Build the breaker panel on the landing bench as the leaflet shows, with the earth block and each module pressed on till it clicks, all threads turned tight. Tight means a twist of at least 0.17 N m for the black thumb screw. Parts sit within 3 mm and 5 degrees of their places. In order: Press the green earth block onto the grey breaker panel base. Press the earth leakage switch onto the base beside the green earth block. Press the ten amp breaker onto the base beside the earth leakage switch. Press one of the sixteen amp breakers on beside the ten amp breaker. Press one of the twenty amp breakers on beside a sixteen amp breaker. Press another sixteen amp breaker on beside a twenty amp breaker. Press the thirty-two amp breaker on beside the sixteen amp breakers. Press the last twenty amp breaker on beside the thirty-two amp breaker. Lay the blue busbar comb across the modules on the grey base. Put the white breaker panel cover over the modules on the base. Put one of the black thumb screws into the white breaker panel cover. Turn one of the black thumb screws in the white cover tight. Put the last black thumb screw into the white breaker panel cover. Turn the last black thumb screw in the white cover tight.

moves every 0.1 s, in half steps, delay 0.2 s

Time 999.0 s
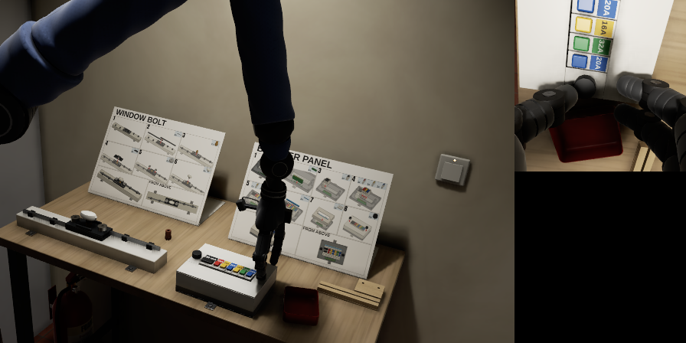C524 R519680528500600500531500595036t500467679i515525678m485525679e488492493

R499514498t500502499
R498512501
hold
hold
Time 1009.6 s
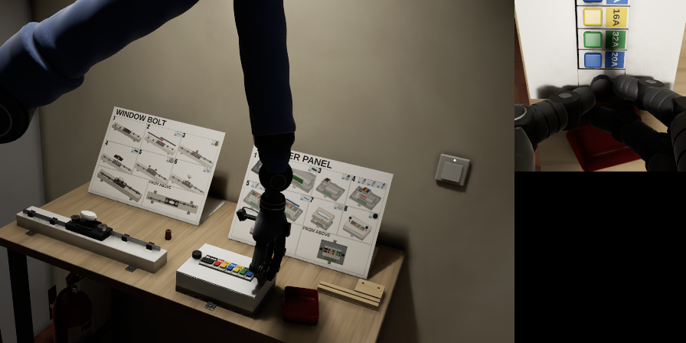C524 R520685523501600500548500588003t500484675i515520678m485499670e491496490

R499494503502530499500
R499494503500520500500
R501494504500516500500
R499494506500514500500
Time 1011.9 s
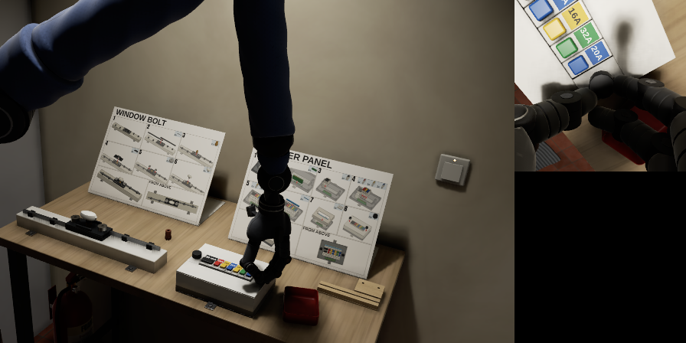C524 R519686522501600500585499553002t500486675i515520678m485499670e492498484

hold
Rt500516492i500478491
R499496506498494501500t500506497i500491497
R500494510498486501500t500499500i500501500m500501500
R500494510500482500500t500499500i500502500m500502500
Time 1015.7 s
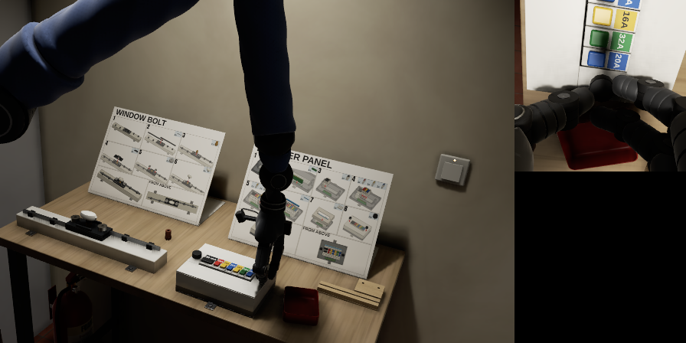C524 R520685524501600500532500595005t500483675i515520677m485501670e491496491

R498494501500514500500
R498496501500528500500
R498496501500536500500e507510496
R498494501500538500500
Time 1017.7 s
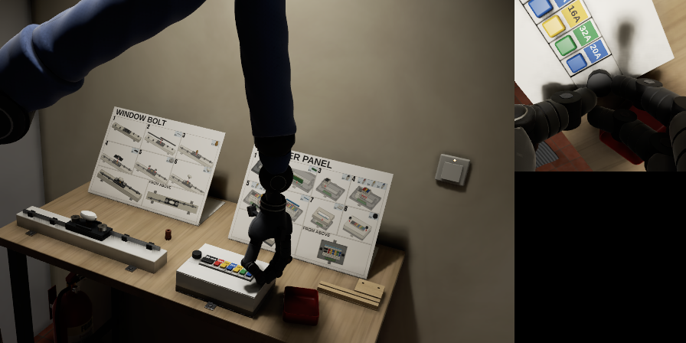C524 R520685522501600500584500554001t500485675i515518677m485499670e492498483

hold
hold
R497498502500500500500
hold
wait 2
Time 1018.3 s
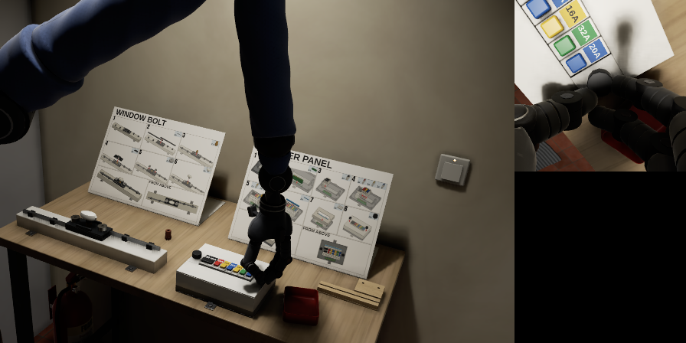C524 R520685522501600500585499553001t500486675i515519677m485500671e492498483

R498498501500500500500
hold
Rt500517492
Rt500519491i500475490m500498499
R497498499500500500500
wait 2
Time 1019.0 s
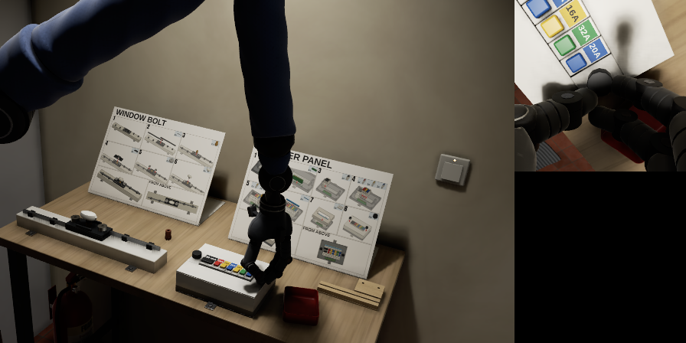C524 R520686522501600500585499553000t500486675i515518677m485500671e492498483

hold
R497496507500494500500t500516493i500478492
R496494512500484500500t500507497i500490497m500499500
R495494513500482500500t500500499i500501500m500501500
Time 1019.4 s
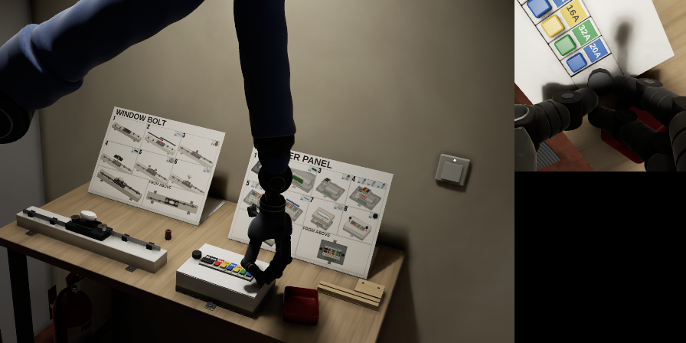C524 R520685522501600500584499554000t500486675i515519678m485499671e492498483

R495496511500486500500t500499499i500502499m500502500
R494496509501490502500t500498499i500503499m500504500
R493494507501492502500t500498500i500504500m500505501
R494492506500496500500t500493500i500507500m500516504
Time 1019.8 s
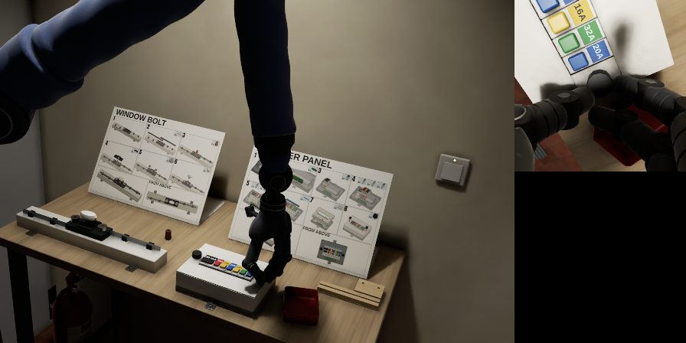C524 R520685522501600500577499563007t500482675i515521677m485501671e492498484

R498490504500494500500t500493500i500504500m500518505
R501492502500470500500t500493500i500501500m500517505
R501494502499444498500t500497501m500511504
R499496503499430498500
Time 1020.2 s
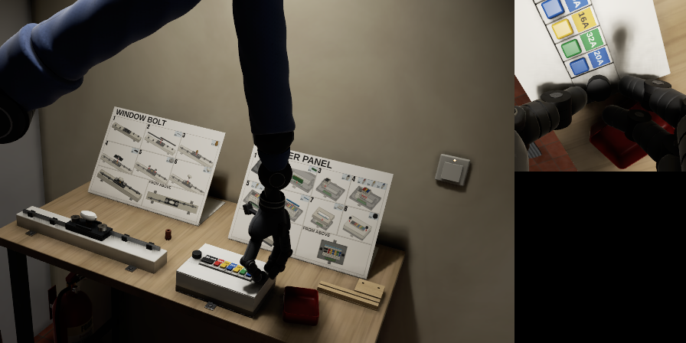C524 R519684524501600500573499568024t500475676i515526677m485516675e491497484

R499496503500434500500t500501501m500503501
R499498503500458500500
hold
Rm500501500
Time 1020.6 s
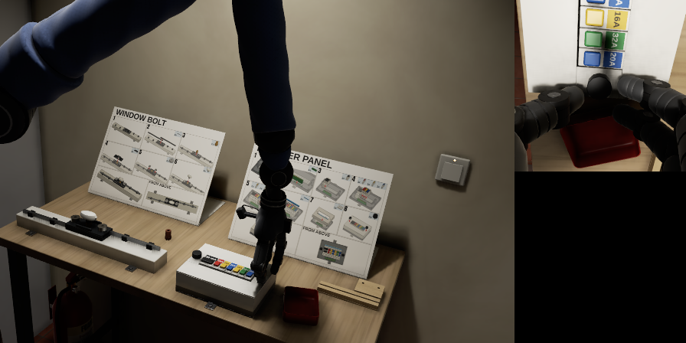C524 R520684524501600500533500595029t500473677i515525677m485524678e490495490

hold
hold
R496498498
R496502498
R497502499
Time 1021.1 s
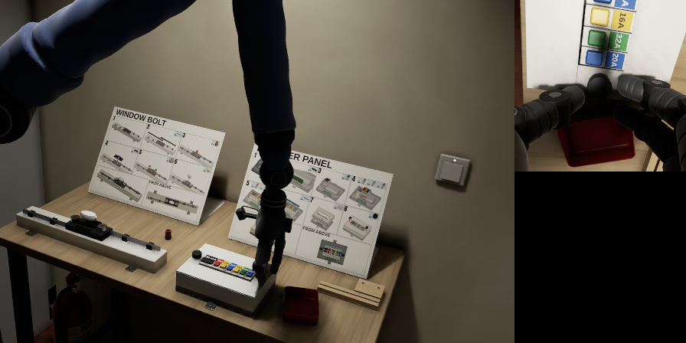C524 R520684524501600500532500595029t500474677i515525677m485525678e490495490

R497502499
hold
hold
hold
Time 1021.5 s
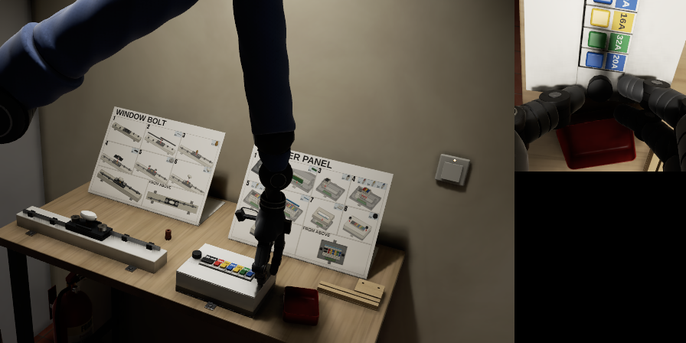C524 R520685524501600500532500595029t500474677i515525677m485525678e491496490

Rt500509500i500493501m500492500
Rt500511500i500489501m500489500
Rt500506500i500489500m500490500
Rt500500499i500499499m500495500
Rt500508497i500494498m500498499
Rt500519493i500487495m500492496
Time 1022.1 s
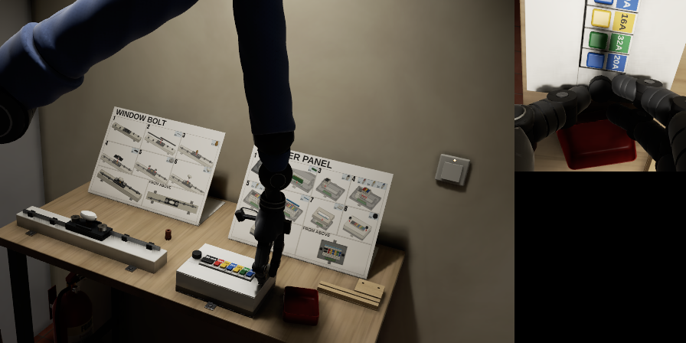C524 R520685524501600500532500595016t500479678i515520679m485516678e491496490

Rt500527488i500480492m500485493
Rt500528486i500476490m500484492
R499496503t500526487m500490495
Rt500524488i500476490m500497499
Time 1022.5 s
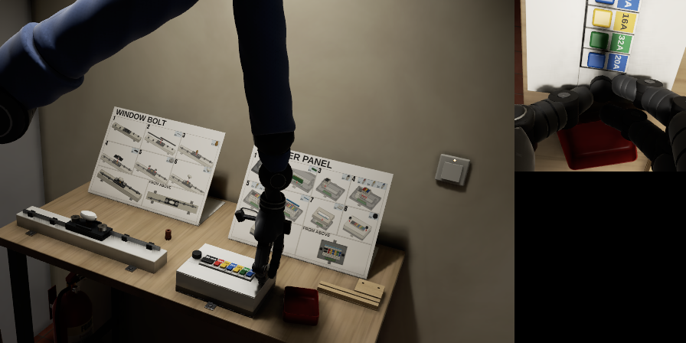C524 R519685524501600500532500595007t500483676i515520679m485504673e491496490

Rt500523490i500477491m500502502
Rt500521490i500478491
Rt500520491i500479492m500503502
R499496503500508500500t500519491i500480492m500503501
R498496501500524500500t500518492i500480493
R498496501500534500500i500481493m500502501
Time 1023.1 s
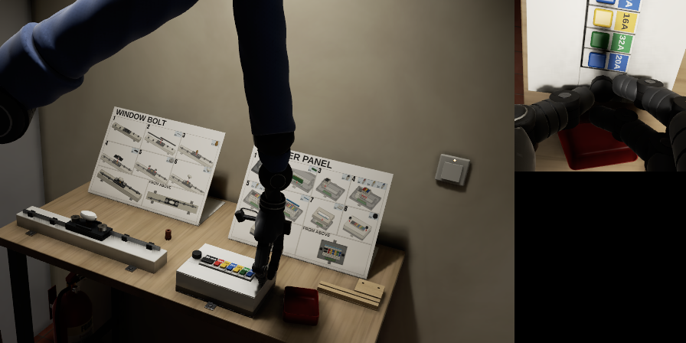C524 R519685524501600500532500595005t500483676i515520679m485500672e491496490

R500496500500538500500e507510500
R500496500500538500500
R498496501500538500500
R497496502500534500500
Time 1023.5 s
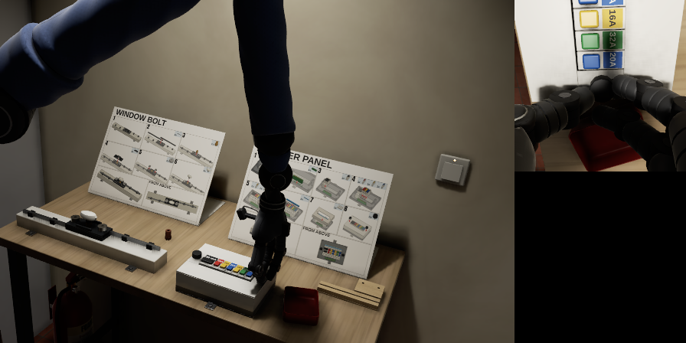C524 R519685523501600500551500586006t500483676i515520679m485503673e491496488

R497496502500524500500
R495496503500516500500t500516493m500501500
R496496505500514500500i500482493
R496496505500514500500
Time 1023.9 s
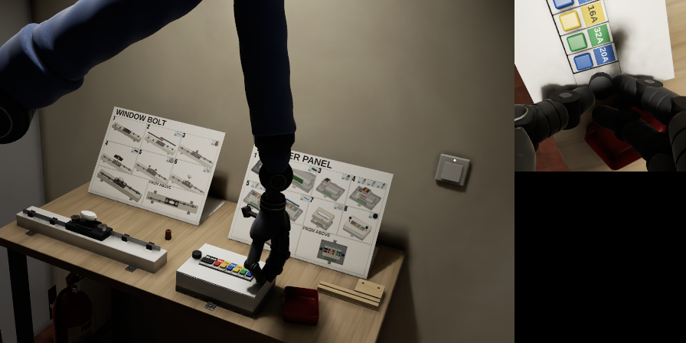C524 R520685523501600500570500571005t500484676i515520679m485503673e491497486

R494496506500514500500
R493496504500518500500
R493496504500528500500
R494494506501528502500
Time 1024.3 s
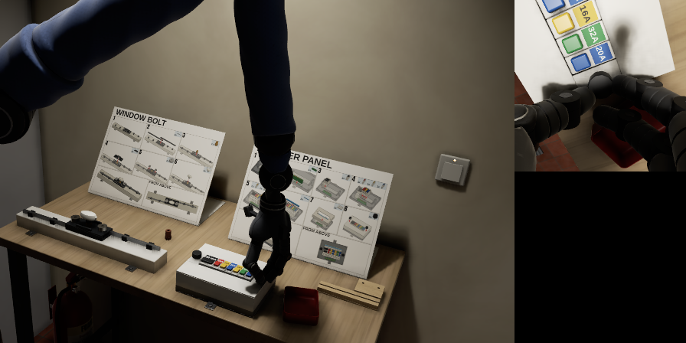C524 R520685522501600499576500565005t500484676i515519679m485504673e492497485

R494494506503516501500
hold
hold
R497498502500500500500
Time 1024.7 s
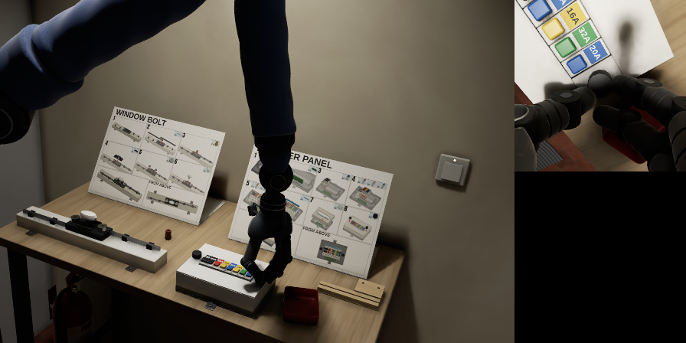C524 R520685522501600500585500552005t500484676i515519678m485504673e492498483

hold
R497496502t500513494i500482493
hold
R497498499500500500500
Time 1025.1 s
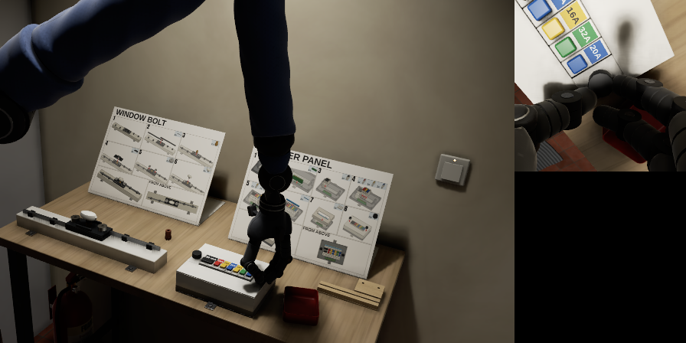C524 R519685522501600500585499552004t500485676i515519678m485504673e492498483

hold
hold
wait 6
R496496505500492500500t500507497i500489496
R495494511500482500500t500501500i500499500
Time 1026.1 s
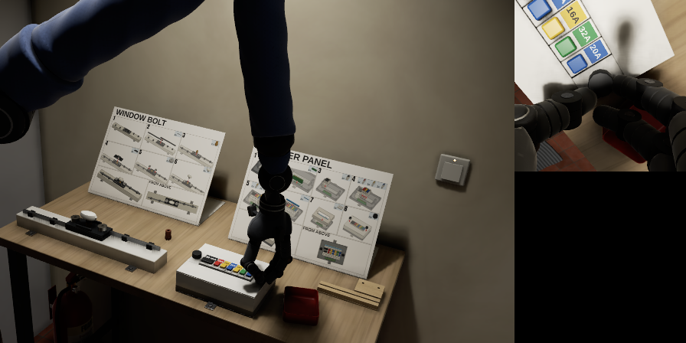C524 R520685522501600500585499552004t500485676i515520678m485504673e492498483

R495494511500482500500t500499500i500501500m500501500
R495494511500484500500t500498500i500502500m500503500
R496494508500490500500t500497499i500503499m500505500
R498494504500494500500t500494499i500506499m500512502
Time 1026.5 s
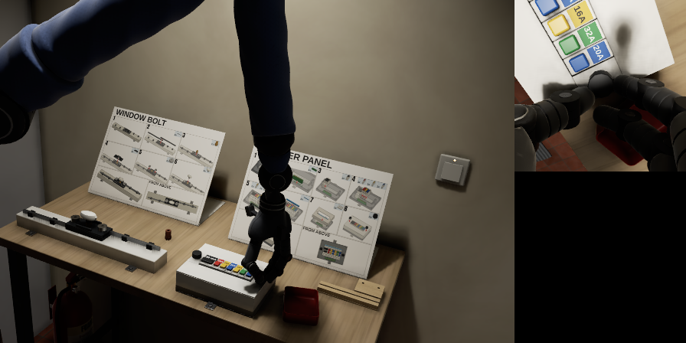C524 R519685523501600500578499562009t500482677i515522679m485505673e491497484

R499494503t500493499i500505499m500514503
R500490500t500493500i500501500m500513504
R499480498t500496500m500509503
R497472499t500499501m500506502
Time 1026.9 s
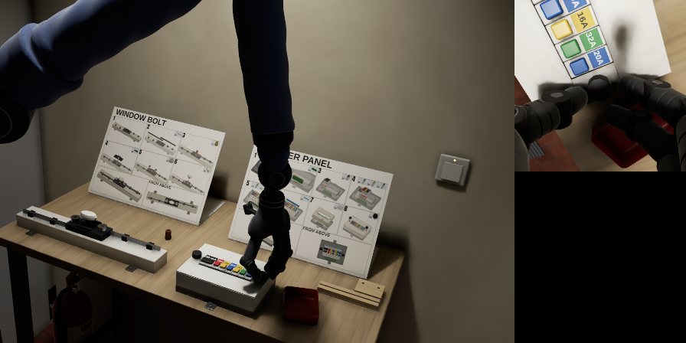C524 R519684524501600500576499565024t500475676i515526678m485517675e491497485

R497478499
Rt500501500
R499498498t500501500
Rm500501500
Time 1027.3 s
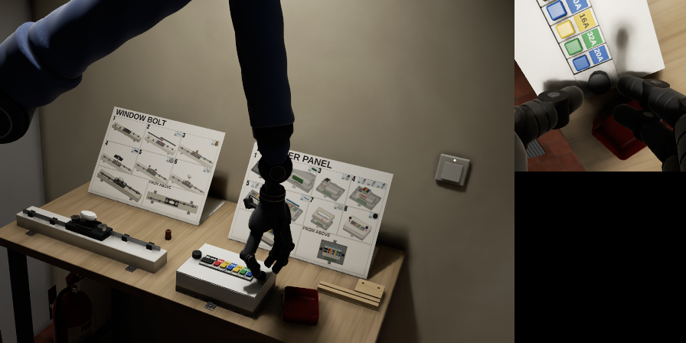C524 R519680523501600500576499565029t500473677i515525678m485524678e489494483

hold
hold
R487496509500456500500
R477498516500412500500
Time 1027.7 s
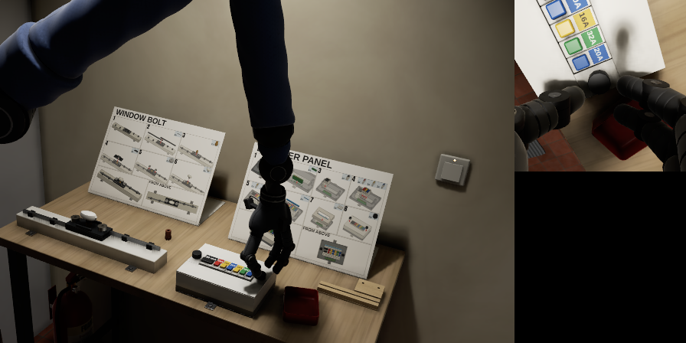C524 R519680523501600500576500565029t500474677i515525678m485525678e489494483

R481498511500398500500
R488498501499402498500e499496544
R494498494499404498500e498496543
R497498492500402500500e500498539
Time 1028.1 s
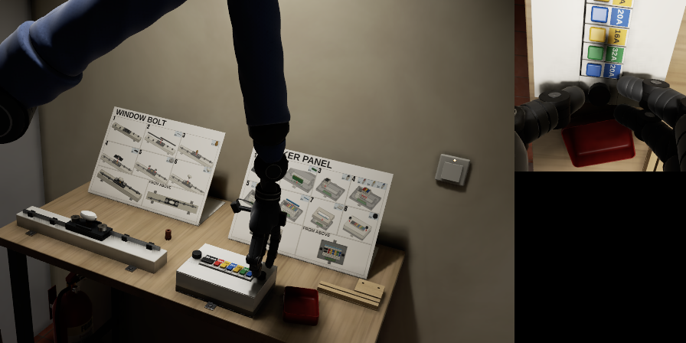C524 R516680525501600500527500596029t500474677i515525678m485525678e488492489

R499498491500404500500
R499498491500406500500
R500498493500404500500
R503496493499404498500
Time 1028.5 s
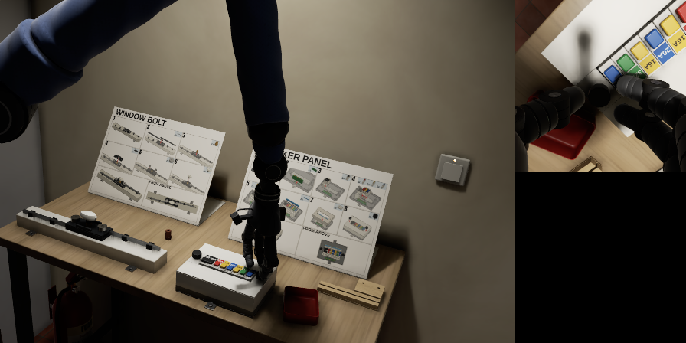C524 R516681524500600500456500590029t500474677i515525678m485525678e486490497

R503498493499402498500
R501498494500404500500e501504540
R502498496500404500500
R505498497502402499500
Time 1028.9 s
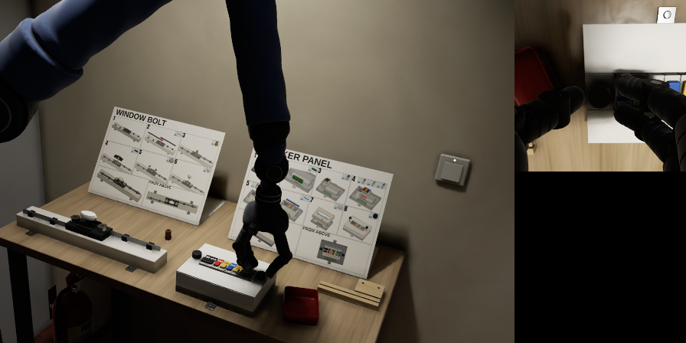C524 R517681523500600499408501538029t500474677i515525678m485525678e485489504

R503498498502404499500
R503496498499404498500
R504496499499402498500e500508546
R504498502500400500500
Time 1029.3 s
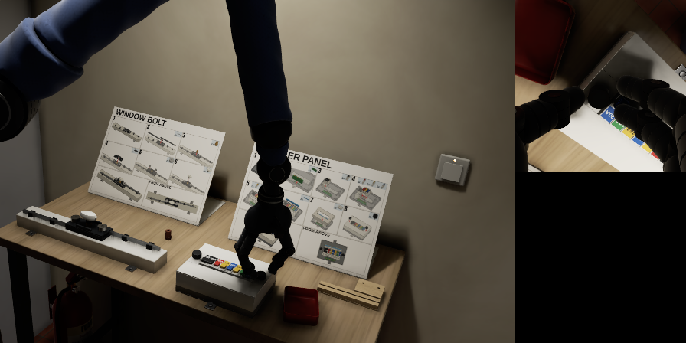C524 R518681523500600500406500467029t500474677i515525678m485525678e484488511

R504498502500400500500
R504498502502400499500
R502498503502400499500e499512544
R499498503499400498500
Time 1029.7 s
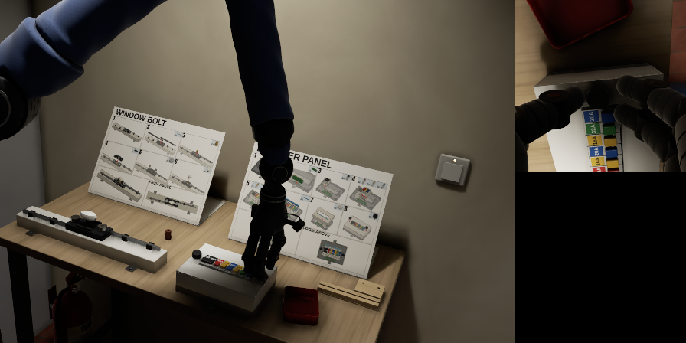C524 R519681524500600499454499411029t500474677i515525678m485525678e482488521

R498500504499422498500
R498508501500462500500
R499512496
R499512496
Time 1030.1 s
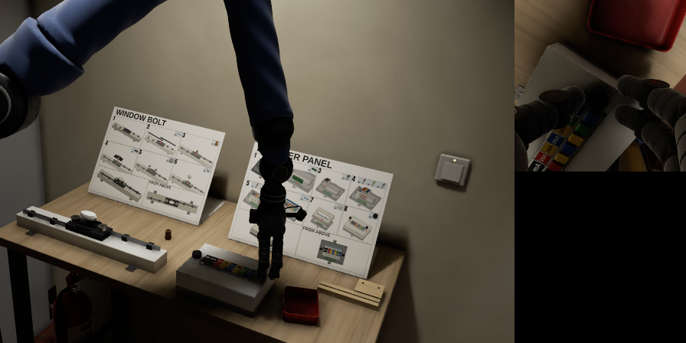C524 R520682525501600499515499401029t500474677i515525678m485525678e481490530

R498508497
R497504499502500499500
R497502499
hold
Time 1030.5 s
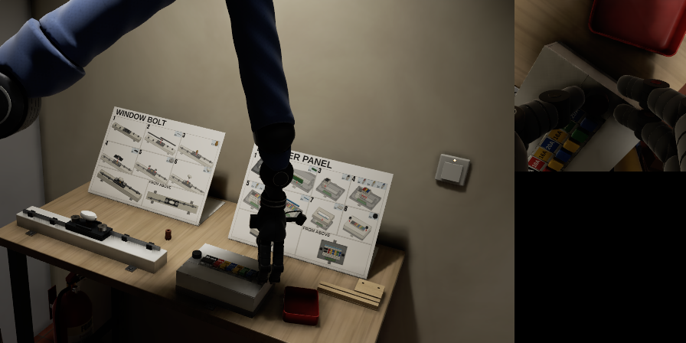C524 R520684524500600499515499401029t500474677i515525678m485525678e483492530

R498500497
hold
R499498498
hold
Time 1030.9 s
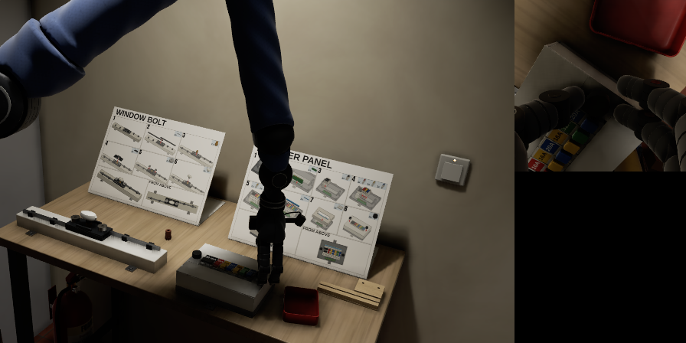C524 R520685525501600500516500401029t500474677i515525678m485525678e483493530

hold
Rt500508500i500492500m500492500
Rt500503499i500498499m500498499
Rt500512496i500491497m500491497
Rt500520491i500486494m500486494
Rt500526488i500481493m500481493
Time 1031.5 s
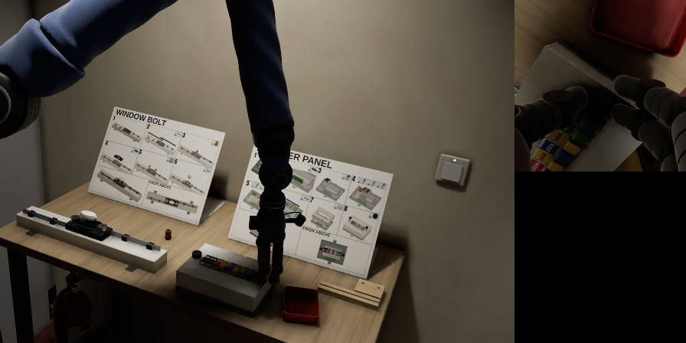C524 R520685525501600500516500401021t500477676i515521677m485521677e483493530

hold
Rt500525489i500491497m500480493
Rm500479492
Rm500478492
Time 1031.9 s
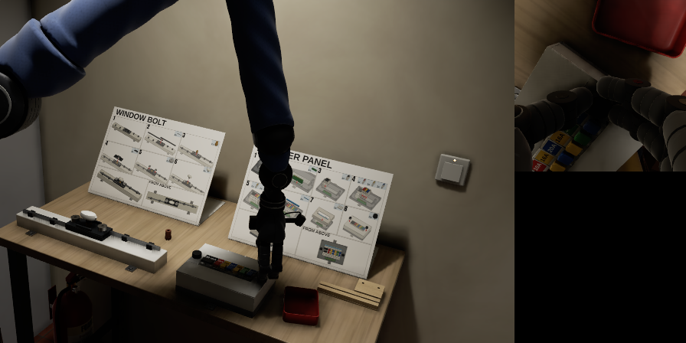C524 R520685525501600500516500401008t500481675i515504671m485519676e483493530

hold
hold
R499496491500514500500
R498496489500526500500
R498496489500532500500
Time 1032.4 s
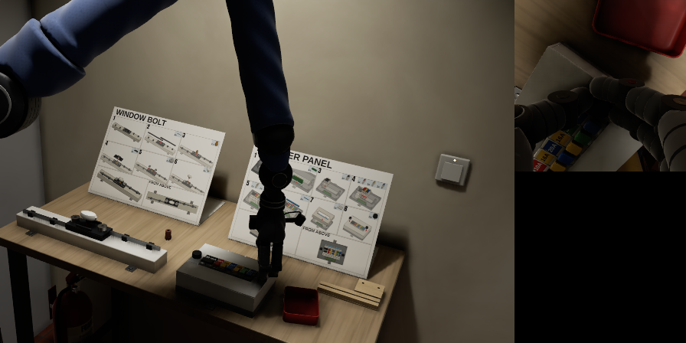C524 R520685525501600500516500401005t500482675i515500670m485519677e483493530

R498496489500532500500t500525488i500499500m500476491
R498496489500532500500
R498496489500534500500
R498496489500534500500
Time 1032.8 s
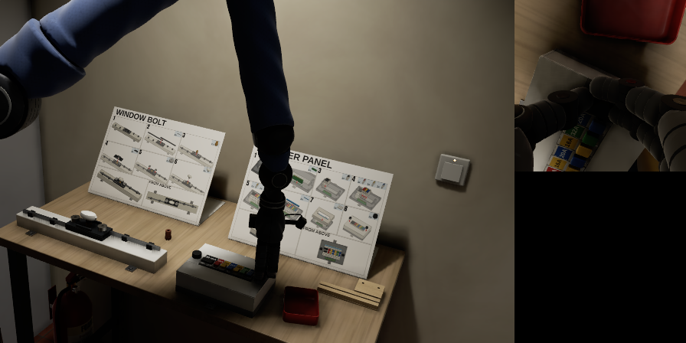C524 R520685525501600500495500400005t500482675i515500670m485519677e484492527

R499496488500532500500
R501496487500524500500e511510498
R501496487500518500500e508510502
R499496488499514498500e509510499
